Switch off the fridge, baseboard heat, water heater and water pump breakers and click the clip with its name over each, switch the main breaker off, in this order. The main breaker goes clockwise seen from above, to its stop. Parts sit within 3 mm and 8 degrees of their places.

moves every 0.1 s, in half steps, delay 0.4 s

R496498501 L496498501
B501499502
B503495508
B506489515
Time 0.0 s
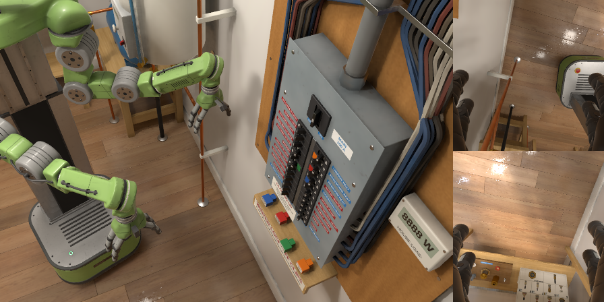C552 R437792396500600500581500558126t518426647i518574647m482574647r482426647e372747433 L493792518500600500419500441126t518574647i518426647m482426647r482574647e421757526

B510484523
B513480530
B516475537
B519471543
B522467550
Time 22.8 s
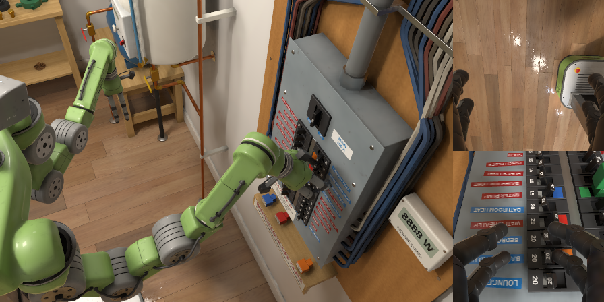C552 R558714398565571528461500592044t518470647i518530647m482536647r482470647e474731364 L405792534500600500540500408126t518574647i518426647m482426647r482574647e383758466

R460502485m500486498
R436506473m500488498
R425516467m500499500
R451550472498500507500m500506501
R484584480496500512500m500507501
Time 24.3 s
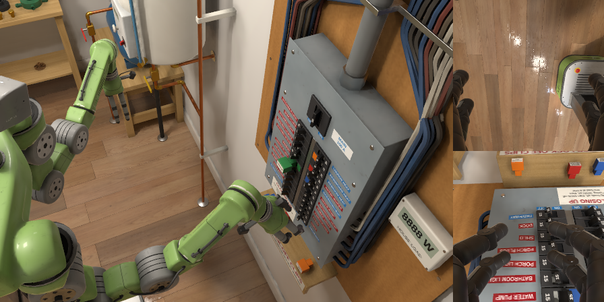C552 R546754388555580523462500592044t518470647i518530647m482530647r482470647e460758357 L405792534500600500540500408126t518574647i518426647m482426647r482574647e383758466

R505600485497500510500
R507600485497502510500
R512598487495500510500
R519596493495500508500
R527590503498500505500
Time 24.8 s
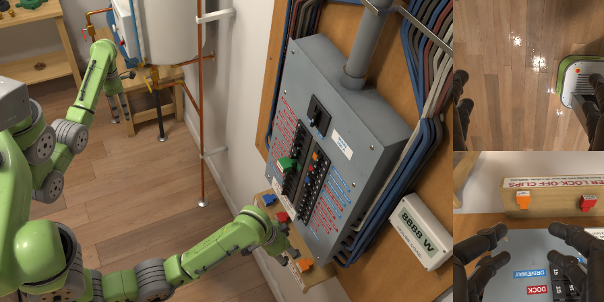C552 R548785384546587519461500592044t518470647i518530647m482530647r482470647e456772354 L405792534500600500540500408126t518574647i518426647m482426647r482574647e383758466

R533580509
R531560509
R523538509
R512516504
R503500501
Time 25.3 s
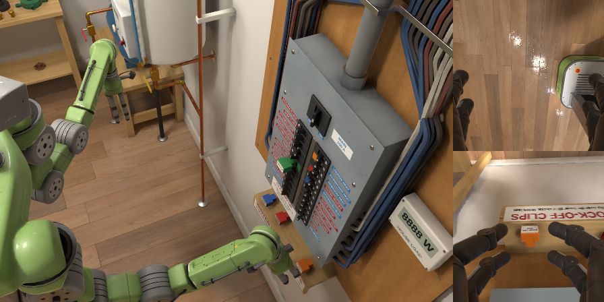C552 R553810382538591516462500592044t518470647i518530647m482530647r482470647e458777354 L405792534500600500540500408126t518574647i518426647m482426647r482574647e383758466

hold
hold
R511514506
R525528514
R527532515
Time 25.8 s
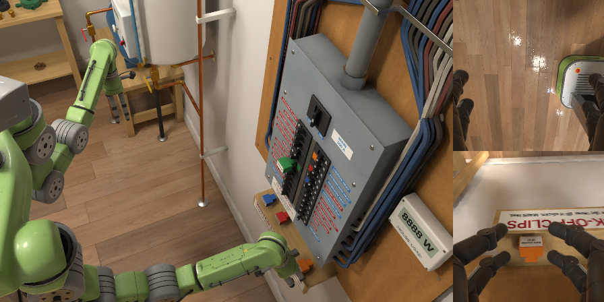C552 R558820384538591516462500592044t518470647i518530647m482530647r482470647e461778354 L405792534500600500540500408126t518574647i518426647m482426647r482574647e383758466

R523530510t500503500i500497500m500497500r500503500
R515520505t500505500i500495500m500495500r500505500
R506508500t500505500i500495500r500505500
Rt500505500i500495500m500495500r500505500
R497500499t500505500i500495500m500499500r500502500
